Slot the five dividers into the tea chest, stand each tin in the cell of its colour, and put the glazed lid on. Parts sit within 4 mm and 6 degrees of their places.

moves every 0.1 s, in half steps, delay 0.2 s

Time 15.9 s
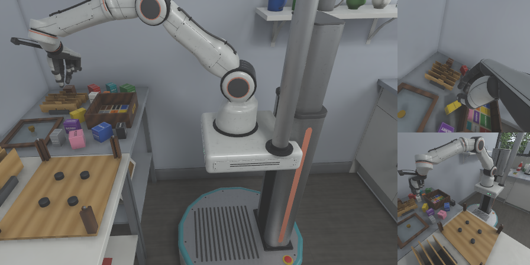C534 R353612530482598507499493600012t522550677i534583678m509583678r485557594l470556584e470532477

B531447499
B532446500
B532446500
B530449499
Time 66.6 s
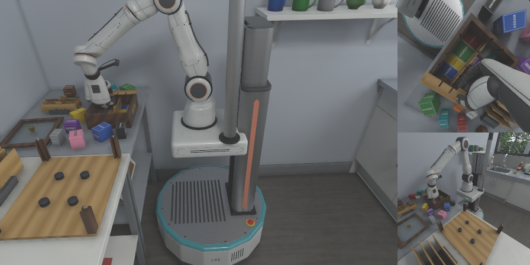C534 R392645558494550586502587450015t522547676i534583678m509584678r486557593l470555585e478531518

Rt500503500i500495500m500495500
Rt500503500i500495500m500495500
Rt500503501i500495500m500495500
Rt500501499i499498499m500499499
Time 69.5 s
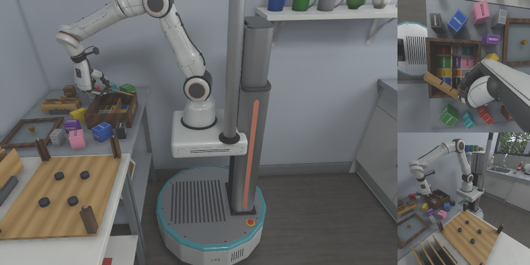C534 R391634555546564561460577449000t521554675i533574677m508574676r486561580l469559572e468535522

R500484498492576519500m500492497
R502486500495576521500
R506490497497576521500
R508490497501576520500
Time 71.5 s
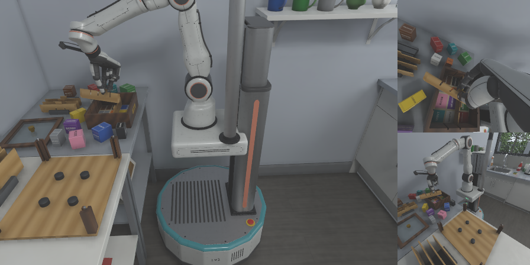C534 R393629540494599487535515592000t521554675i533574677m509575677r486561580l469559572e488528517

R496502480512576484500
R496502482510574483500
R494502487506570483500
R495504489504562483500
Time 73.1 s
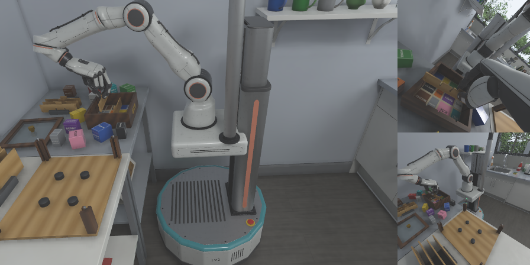C534 R391632534515599501599485505000t521554675i533574677m509575677r486561580l469559572e449546520

hold
hold
R500498500500504498500
R500500500500508498500
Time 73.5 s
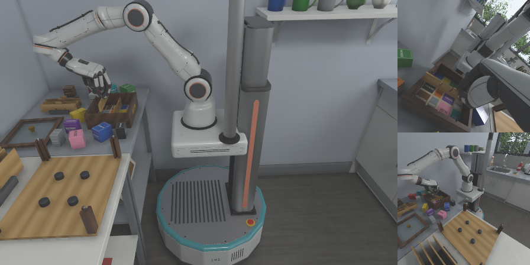C534 R392632534515599501599485505000t521555676i533574678m508575677r486561580l469559572e449546520

R500502500
R502502500500502500500
R502504500
R502508500
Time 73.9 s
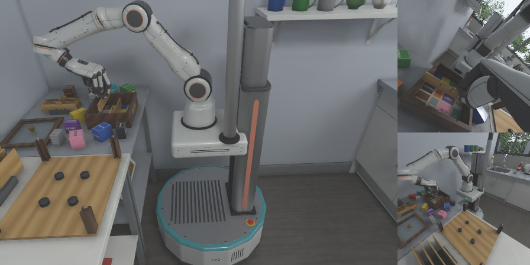C534 R391632534516599500599484501000t521555676i533574678m508575677r486561580l469559572e448547521

R502510500
R502510502
R502510502
R502510500
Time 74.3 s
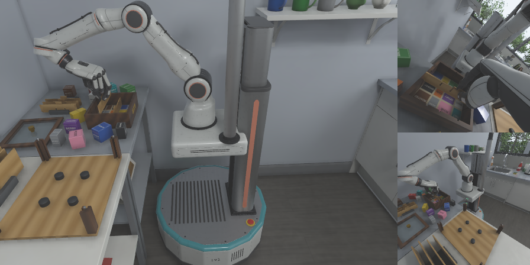C534 R391634533516599500599484501000t521555676i533574678m508575677r486561580l469559572e448547521

R502510500
R502510500
R502510500
R502508502
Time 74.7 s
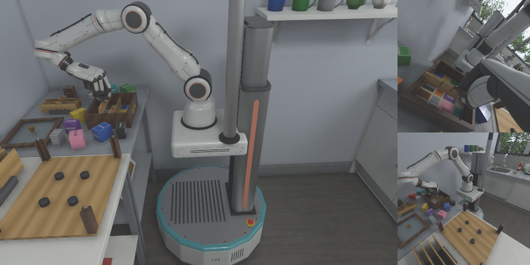C534 R391637533516599500599484501000t521555676i533574678m508575677r486561580l469559572e447548521

R502508502
R502510500500500498500
R500510500
R500510500500500498500
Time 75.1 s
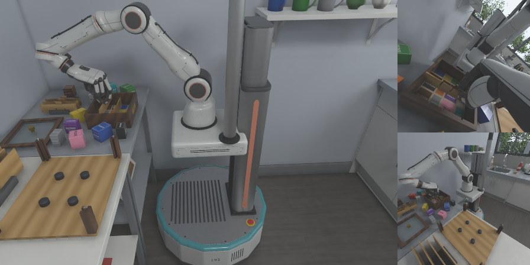C534 R391639533516599500599484501000t521555676i533574678m508575677r486561580l469559572e446548521

R502510500500500498500
R502510500
R502508500
R502508500
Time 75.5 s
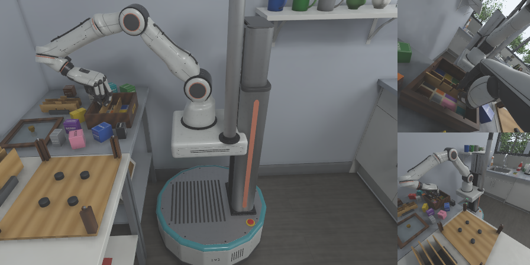C534 R391642533518598500598482501000t521555676i533574678m508575677r486561580l469559572e445550521

R502510500
R502510500
R502510500
R502510500
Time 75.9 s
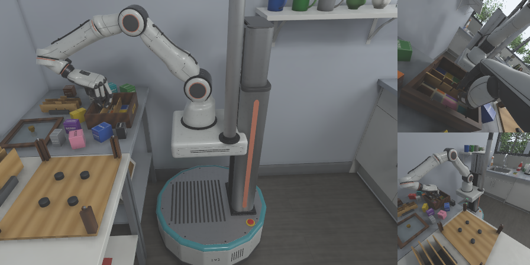C534 R391644533518598500598482501000t521555676i533574678m508575677r486561580l469559572e444551521

R502510500
R502510500
R502510500
R502510500i498490496
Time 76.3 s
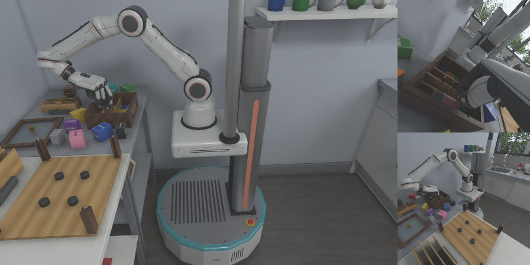C534 R391647533518598500598482501000t521555676i533574678m508575677r486561580l469559572e443551521

R502508500
R502504500
hold
hold
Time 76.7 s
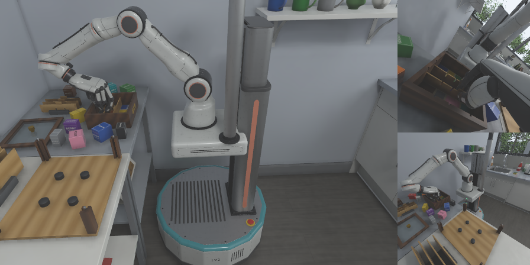C534 R391649533518598500598482501000t521555676i534574678m508575677r486561580l469559572e442552521

Rt501511496i498495498m500496498
R502498502t500501500i500499500m500499500
Rt500499500i500501500m500501500
Rt500499500i500502500m500502500
Rt500499500i500502500m500502500
Rt500498500i500503500m500503500
R502498500t500497500i500503500
Ri500503500m500503500r500499501l500499501
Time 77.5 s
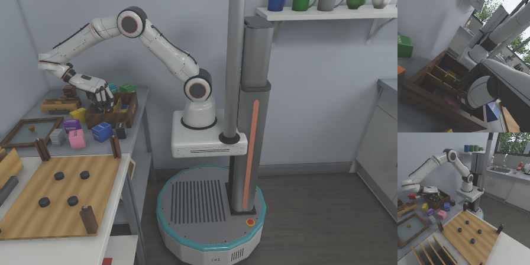C534 R391649533518598500598482501003t521552676i534576678m509577678r486561580l469559572e443552521

Rt501499500i500505500m500504500r500497504l500498505
R502488500t501501500r500496506l500498504
R502470500r500498508l502497505
R493444505500494500500r500499506l502497504
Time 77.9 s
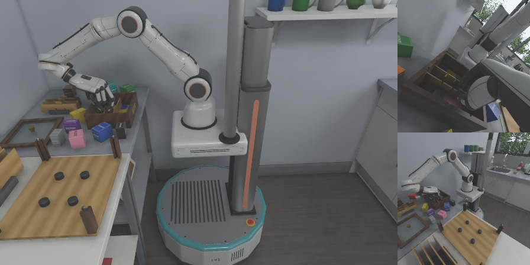C534 R391649533518598500598482501010t521549676i534580678m509581677r486560581l469558574e443552521

R479420513500484500500t500500501r500500506l501498504
R455422524500466502500r500500503
R428446537501448504500r500500503l500500502
R407474548501434504500r500500502l501500502
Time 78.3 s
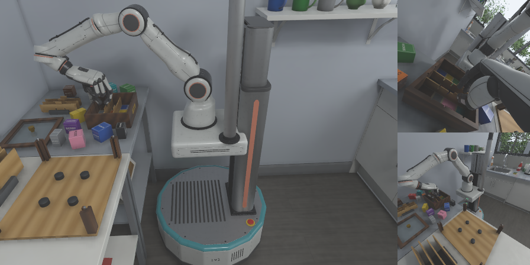C534 R389638535518598501598482507011t521550676i534583678m509583678r486557590l470554580e445550521

R398494555499424504500r500500502
R394506558499420506500l500501502
R392516558499420508500
R390526558497420508500
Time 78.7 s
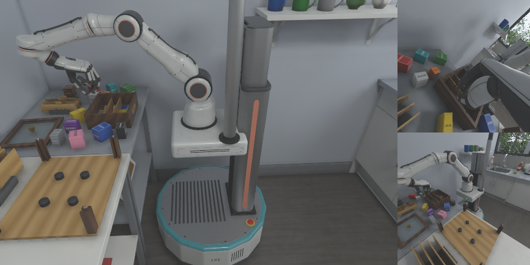C534 R371631545514599506585485550011t521550677i534583678m509583678r486557593l470554583e439556518

R390536558497420508500
R394536558497424508500
R400534553495428509500
R421522542495442509500
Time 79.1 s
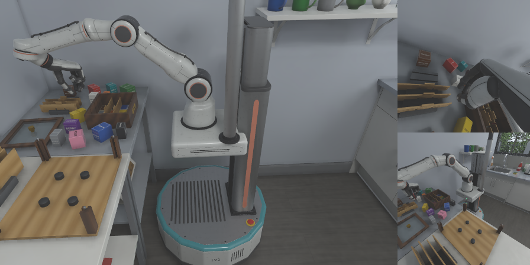C534 R350635556508599508549489586011t521550677i534583678m509583678r486557594l470555584e435559518

R445512529499460508500
R472504516501478506500
R489502505
hold
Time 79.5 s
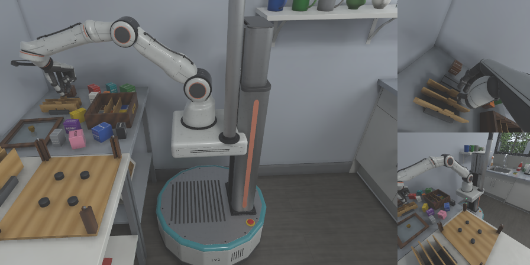C534 R330642567503600507502493600011t521550677i534583678m509583678r486557594l470555584e434561522

hold
R502502500
R500518500
R500532502500498502500t500504500i500497500m500498500
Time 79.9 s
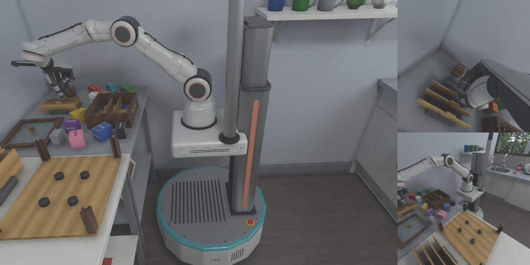C534 R328643567501600507499493600011t521550677i534583678m509583678r486557594l470555584e435560522

R500528502t500506500i500495500m500496500
R502512500t500506500i500494500
Rt500506500i500494500m500496501
Rt500501499i499498499m500496500
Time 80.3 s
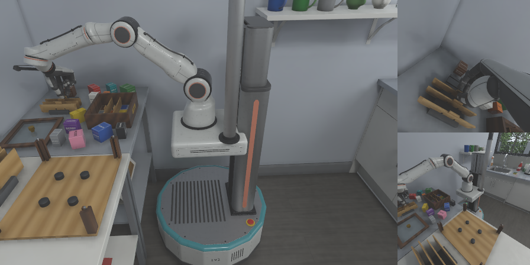C534 R328648568500600507498493600008t521552677i534582678m509582678r486557594l470555584e434561522

Rt500500499m500495500
Rt500508497i499495498m500498498
Rt502519495i499491498m500495497r500501496l501501497
R502496502t503527491i498488497m499492495r500500496l501501496
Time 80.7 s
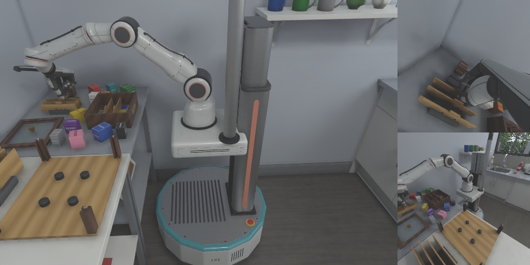C534 R328648567500600507498493600002t521554677i534577678m509577678r486557594l470555584e434561522

R502486502t503527490i497487495m499489494r500500496
R502472500i496486494r500500496l501501496
R502444500r500500496
R504424499500496500500r500501496l501501497
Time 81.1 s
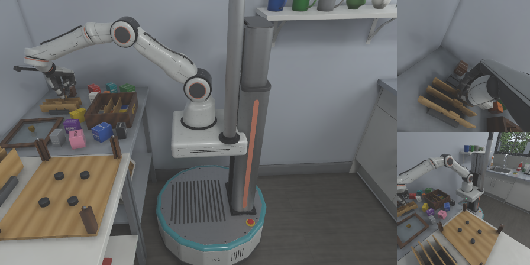C534 R328648568500600507498493600000t521557677i535577679m508577678r486557590l470556581e434561522

R512418498500486500500r499501496l500501497
R522430497500474500500
R535454494500460500500r499501496l500501497
R545478492500446500500
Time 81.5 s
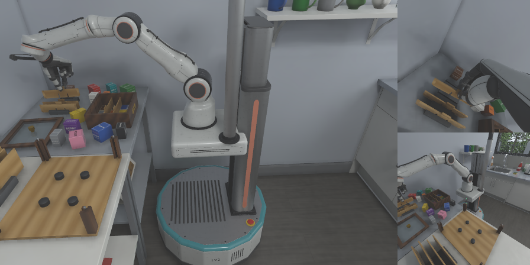C534 R329633567499600508493492599000t521557677i534576678m508577678r486558585l470557576e439555522

R553492489498438500500r500501497l500501498
R557496489498432500500
R557498489500430500500r500502498l500501499
R551498490498436500500
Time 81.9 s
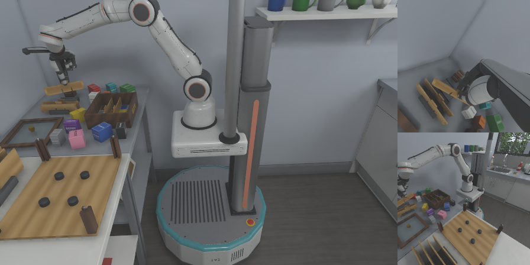C534 R336627566498600507462492592000t521557677i534576678m508577678r486559581l470558574e458540522

R547498490498442500500
R539498493498452502500
R534498496498458502500
R530498496498462500500
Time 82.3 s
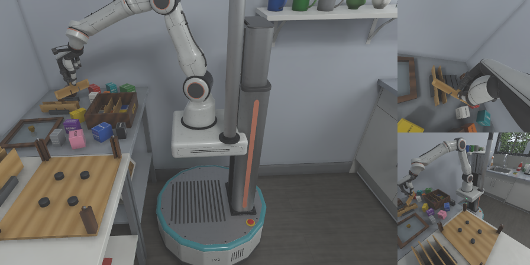C534 R347627563496600506422493563000t521557677i534576678m508577678r486560580l469560572e477532523

R528500496498466500500
R526500497498468500500
R526500497498468500500
R526498495498468500500
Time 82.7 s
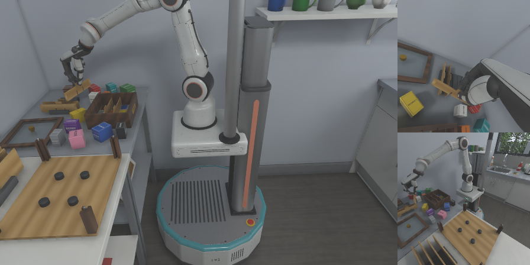C534 R354627562494600504406493532000t521557677i534576678m508577678r486560580l469560572e484529524

R528500495498466498500
R528498495498462498500
R530498494498460498500
R531498492496456501500
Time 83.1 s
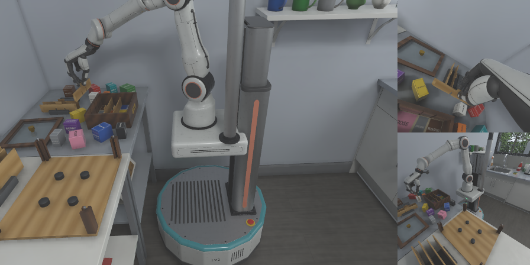C534 R360627561493600503401493508000t521557677i534576678m508577678r486560580l469560572e487529524

R537498491496448501500
R543498491498442498500
R549498490498434498500
R553500487498426496500
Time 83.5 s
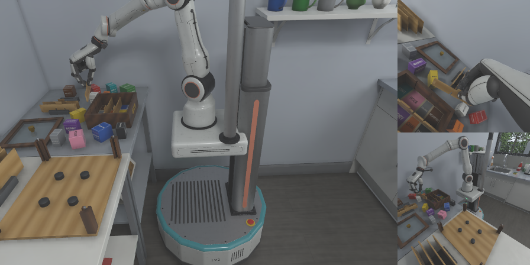C534 R367627559493600500404493474000t521557677i534576678m508577678r486560580l469560572e488529526

R555500487496422497500
R557500487496420497500
R559500487497422494500
R557500485497422494500
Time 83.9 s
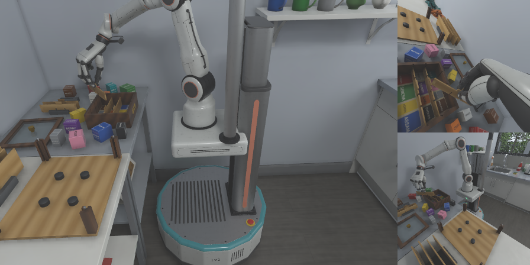C534 R377627557493600498425494434000t521557677i534576678m508577678r486560580l469560572e483530531

R553504487497428494500
R543510491497440494500
R531512492497456492500
R521514493497472492500
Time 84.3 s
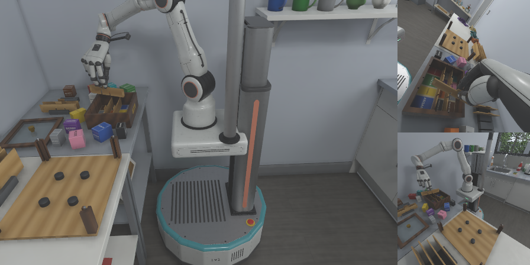C534 R391627553496600495480494402000t521557677i534576678m508577678r486560580l469560572e477533535

R512510497499486496500
hold
hold
R502500500498500498500
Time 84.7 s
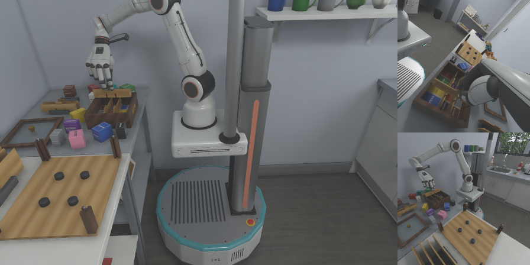C534 R395630552499600494503494400000t521557677i534576678m508577678r486560580l469560572e473535537

hold
R502500500500500498500
R502500500499504496500
R502502502497506494500
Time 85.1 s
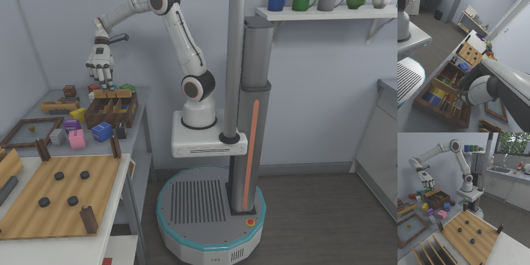C534 R396630552500600493504493400000t521557677i534576678m508577678r486560580l469560572e472535537

R502502502
R502504500
R502506500
R502508500
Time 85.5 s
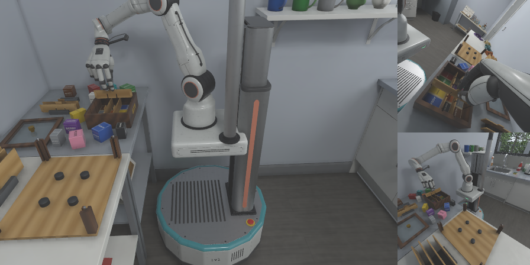C534 R396631552503600492501492400000t521557677i534576678m508577678r486560580l469560572e471536538

R502510500
R502510500
R502510500
R502510500
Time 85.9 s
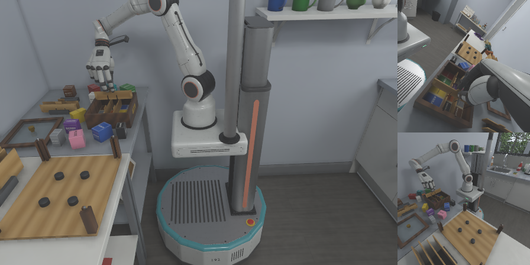C534 R396633552503600492501492400000t521557677i534576678m508577678r486560580l469560572e471536538

R502510500
R502510498
R502510498
R500510500
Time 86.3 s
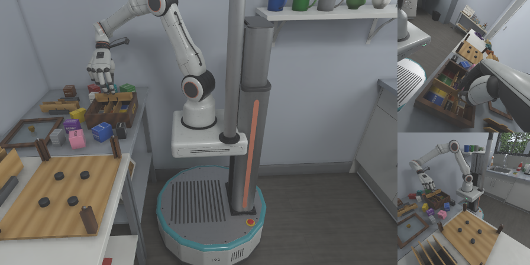C534 R396635552503600492501492400000t521557677i534576678m508577678r486560580l469560572e470536539

R500508500
R502510500498500500500
R502510502496500501500
R502510502494500501500
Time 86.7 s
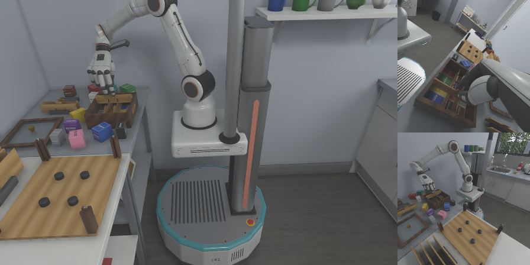C534 R396638552503600492501492400000t521557677i534576678m508577678r486560580l469560572e469537539

R502508500
R502510500
R502510500
R502510500
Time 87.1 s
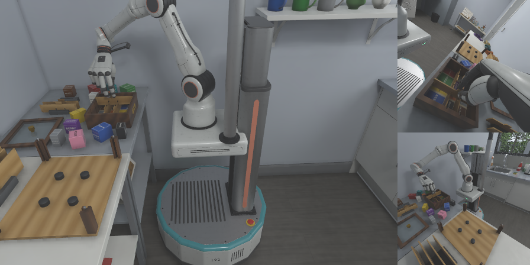C534 R396640552503599489501489401000t521557677i534576678m508577678r486560580l469560572e468538541

R502510498
R502510498
R502510500
R502510500
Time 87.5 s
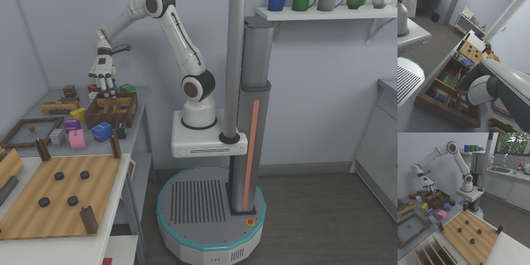C534 R396643552503599489501489401000t521557677i534576678m508577678r486560580l469560572e467539541

R502510500
R502510500
R502510500
R502510500
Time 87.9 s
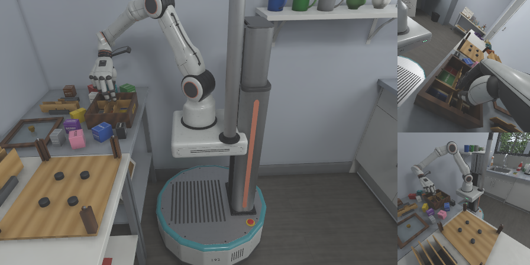C534 R396645552503599489501489401000t521557677i534576678m508577678r486560580l469560572e466539542

R500508498t502517494i498492497m500492496
R500502498t500504499i500498499m500498499
Rt500499500i500501500m500501500
R502498500t500499500i500501500m499501500
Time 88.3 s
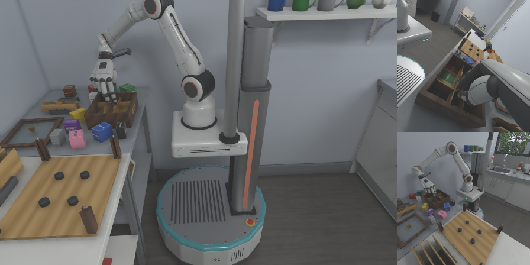C534 R396648553503599489501489401000t521557677i534576678m508577678r486560580l469560572e466540542

Rt500498500i499502500m500502500
Rt500498500i500502500m500502500
Rt500494500i500505500m500506500r500499502l500499502
Rm500504500r500496505l501497507
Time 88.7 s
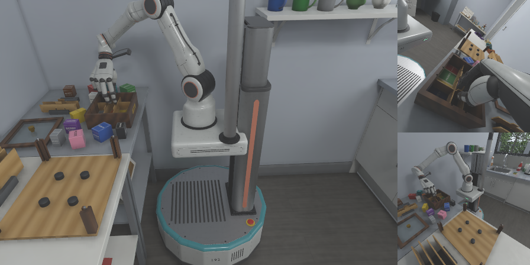C534 R396648552503599489501489401002t521555677i534578679m508579678r486560580l469560572e466540542

Rt500497500m500501500r500498508l500498505
R502498498l502497505
Rr500500503l501498504
Rr500500503l501498504
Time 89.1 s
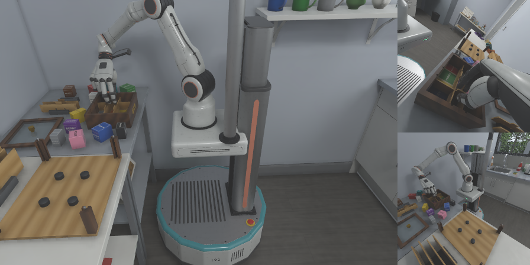C534 R396648552503599489501489401013t521549677i534583679m508584678r486557585l469557578e466540542

R502498500r500500503
Rt500500499r500500503l501500502
Rr500500503l501500502
R498486500r500500503l500501502
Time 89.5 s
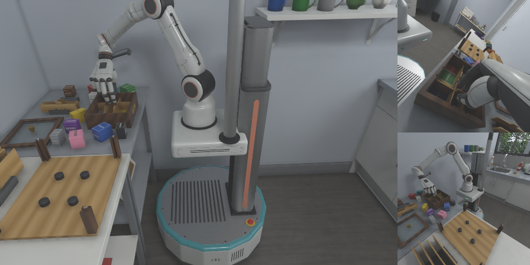C534 R396648552503599489501489401012t521550677i534584679m508583678r486557590l470555582e466540542

R494468499
R469454498501500504500
R437450498501500506500
R407464498501500508500
